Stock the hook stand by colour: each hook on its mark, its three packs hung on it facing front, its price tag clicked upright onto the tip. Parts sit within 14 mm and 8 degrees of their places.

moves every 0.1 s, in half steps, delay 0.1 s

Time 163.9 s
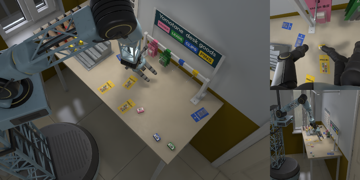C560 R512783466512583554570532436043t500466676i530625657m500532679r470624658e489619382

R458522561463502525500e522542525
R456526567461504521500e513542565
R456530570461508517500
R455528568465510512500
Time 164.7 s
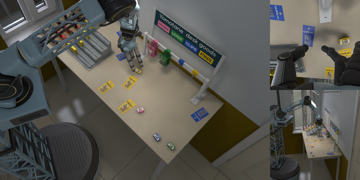C560 R495793489494599509557511418043t500466676i530625657m500532679r470624658e487630412

R473520542477510494500
R478514531483508496500
R490508515
hold
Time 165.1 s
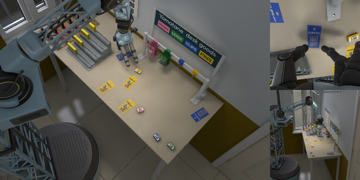C560 R489797497497600495551497414043t500466676i530625657m500532679r470624658e480635431

R500500500
hold
hold
hold
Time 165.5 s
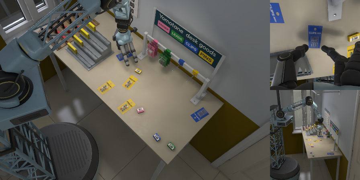C560 R489797497497600495551497414043t500466676i530625657m500532679r470624658e479635432

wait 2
R503514500
R504530501498502499500
R502538501
R500536503t500501499m500498499
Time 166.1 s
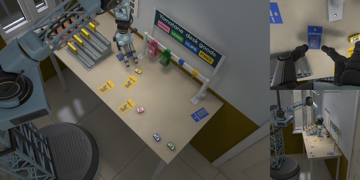C560 R490800497497600494550497414043t500466676i530625657m500532679r470624658e479637434

R500528500t500502500e508524506
R500522500e508520503
R500512500t500501500e503510502
Re500506503
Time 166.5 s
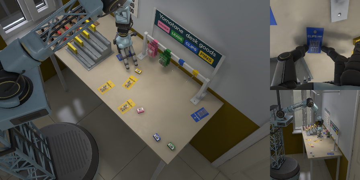C560 R490806498497600494550496413040t500467676i530625657m500531678r470624658e481642436

hold
hold
R501500498t500501500
R501498498t500504500m500496500
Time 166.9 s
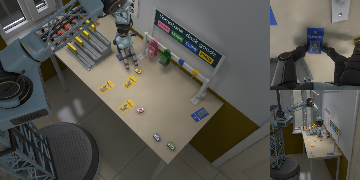C560 R490806498497600495550497414039t500468675i530625657m500530678r470624658e481642435

hold
Rt500504500
R499498502t500504500m500496500
Rt500504500m500496500
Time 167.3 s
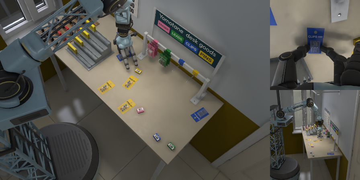C560 R490806497498600494550496413033t500471675i530625657m500527678r470624658e481642435

R500498500t500499500m500499500
Rt500502499i500498502m500495498r500499501
Rt500505498i500493506m500490497r500495504
Rt500508497m500489496r500491507
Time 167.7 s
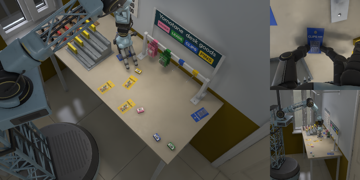C560 R490806498498600494550496413031t500472676i530624657m500526678r470624658e480642435

R500498500t500508498i500492506m500490497r500491507
Rt500508498i500492506m500490497r500492506
Ri500492506r500492505
Ri500492505r500492505
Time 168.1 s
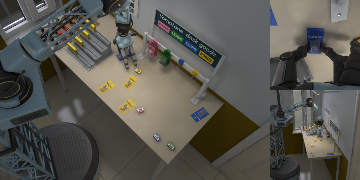C560 R490806498498600494550496413029t500473675i530616664m500525677r470614665e480642435

R500488497i500492505m500489497r500492505
R502468494502498501500i500492505r500492505
R510452482509496501500i500492505r500492505
R523452460518492503500i500492505r500492504
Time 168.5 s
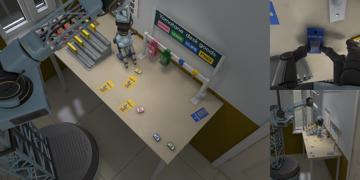C560 R490802497497600495551497414028t500473675i530605671m500525677r470604672e480640434

R535458439528488502500
R543466425533486501500e531452385
R543472420536486501500i500498501r500497501e528458383
R544476423535490495500e524466388
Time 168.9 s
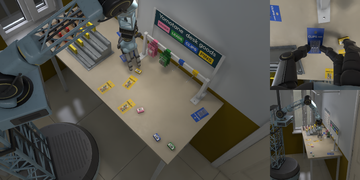C560 R497794485497599514558514419028t500473675i530599675m500525677r470597675e485629416

R547480425535494492500e522476391
R546482427534496490500
R549484427533498484500
R550484425531502480500
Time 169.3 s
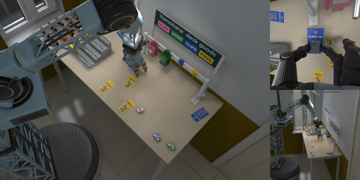C560 R506790473501594534562526427028t500473675i530598676m500525677r470595676e489624395

R551486426532504476500
R551488431531506473500
R554490430531508466500e507506461
R558490431530510460500e512516472
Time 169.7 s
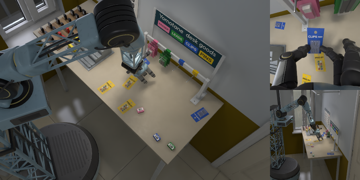C560 R518786457519581555567531432028t500473675i530598676m500525677r470595676e491623377

R560492432530510457500e522536472
R564494432529512452500e532558461
R570498434528514446500e540580457
R571500440527514443500e544600450
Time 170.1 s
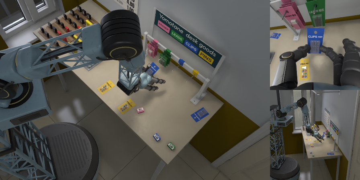C560 R531784443546558567571522433028t500473675i530598676m500525677r470595676e495629370

R565500448525514447500e542608454
R559502453523514450500
R550504464518512457500
R541504473515510464500
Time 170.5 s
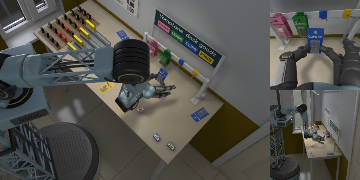C560 R545783432567528569570507429028t500473675i530598676m500525677r470595676e502648361

R529502483511508474500
R520502489508506481500
R511502495
hold
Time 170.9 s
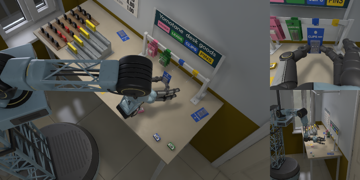C560 R551783429573511567567500426028t500473675i530598676m500525677r470595676e505661357

R500500500
hold
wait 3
R499502502
hold
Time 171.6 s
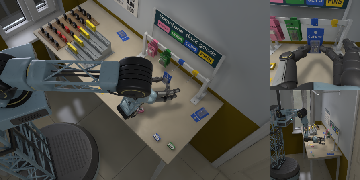C560 R551783429574511567567500426028t500473675i530598676m500525677r470595676e506662356

hold
hold
R508486506
R519476511501502498500
R524474514
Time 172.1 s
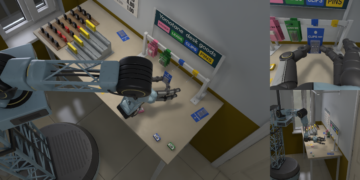C560 R552781429574511567567500426028t500473675i530598676m500525677r470595676e506662357

R521484515
R520492516
R519498518498500499500
R524502522
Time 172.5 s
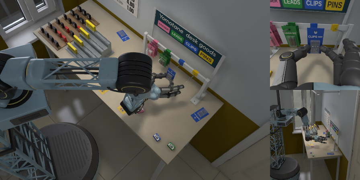C560 R556778433574510566567500425028t500473675i530598676m500525677r470595676e505659358

R526502525
R532502532
R532502534
R534504536
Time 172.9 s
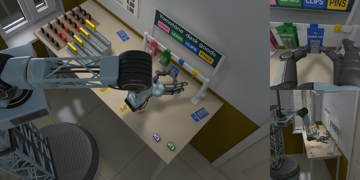C560 R562779438574510566567500426028t500473675i530598676m500525677r470595676e506660361

R532504532
R526504525
R519504518e502506518
R510502510
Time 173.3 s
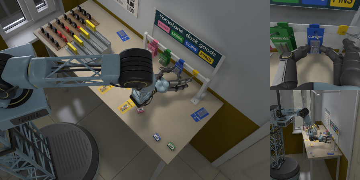C560 R568780444574510566567500425028t500473675i530598676m500525677r470595676e506662365

hold
hold
R498500499
Rt500505499m500492498
Rt500502499m500497499
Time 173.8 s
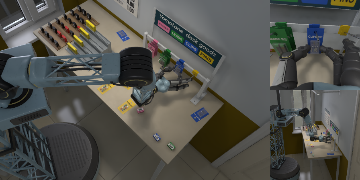C560 R569780445574510566567500425028t500473675i530598676m500525677r470595676e506662367

Rt500499500m500501500
hold
Rt500499500m500501500
Rt500499500
Rt500497500m500502500
hold
Ri500502499r500502499
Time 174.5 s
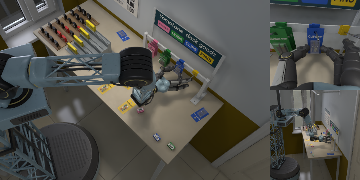C560 R569780445574510566567500425033t500471675i530598676m500527678r470595676e506662367

Ri500514492m500501500r500515492
R498500499t500498500i500520487m500502500r500517491
R488500489t500495500i500520487m500505500r500517490
R479500478i500513490r500515489
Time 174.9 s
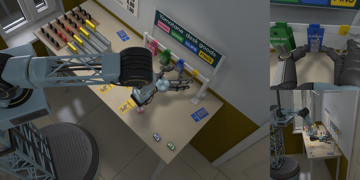C560 R569780445574510566567500425038t500469675i530612667m500530678r470609669e506662367

R475500473t500496500i500509493r500513490
R477500477i500506495r500510492
R485500487
hold
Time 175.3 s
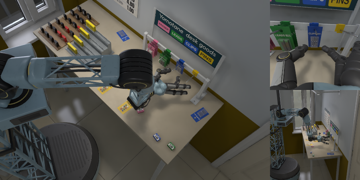C560 R564780440574510566566499425046t500464676i530624658m500534678r470623658e506662364

Rr500501499
Rr500501499
hold
hold
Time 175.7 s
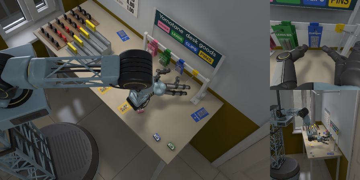C560 R564780440574510566567499425046t500464676i530625657m500534678r470624657e506662364

R500500486495500497500t500501500m500499500
R502500470490498490500t500502500m500497499r500499501
R503498451481498485500t500505499i500497503m500492498r500495504
R505500437476496478500t500500501i500500499m500499500r500501500
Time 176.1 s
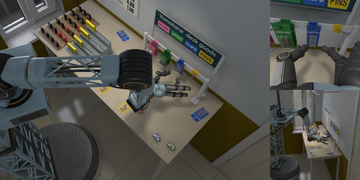C560 R564780436574510566567493426044t500465676i530625657m500532678r470624657e506661363

R505500423468494473500t500503500i500499500m500496500r500499501
R507502412462494471500t500499500i500502498m500503501r500503498e496482499
R510498409457494468500e495478504
R512496409452492464500t500499500e494476508
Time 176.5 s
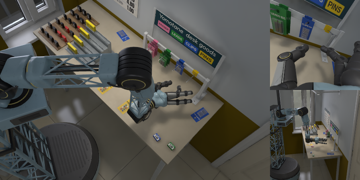C560 R565780420574512566565463434040t500467676i530624657m500530677r470624657e505658362

R515496413449488465500e494472513
R517496419447488468500
R520494429447486468500
R521494434446484470500
